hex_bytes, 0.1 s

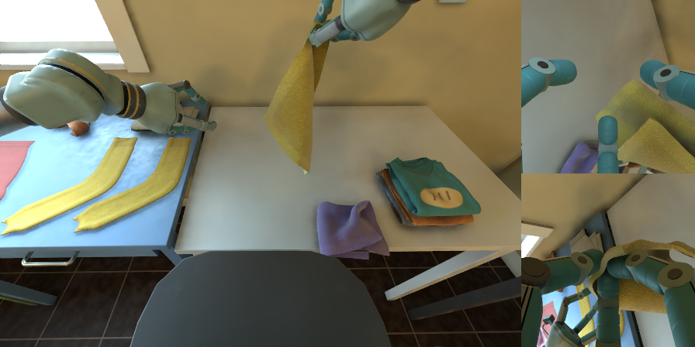R 104 106 420, -34 53 77, 21 85 -49, 2, tips 0 -11 145, 4 6 144, -7 4 144. L -142 286 426, 51 61 61, 0 -70 71, 56, tips 0 36 146, 31 -18 147, -31 -18 147. Base. Head 0 49. Camera 1292, 0 75 66, 100 0 0

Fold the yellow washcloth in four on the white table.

7FA8107F980378E7BDFFF8008008008008008008008008007D47CE7DB8287B277F9AF800800800800800800800800800800800800800800
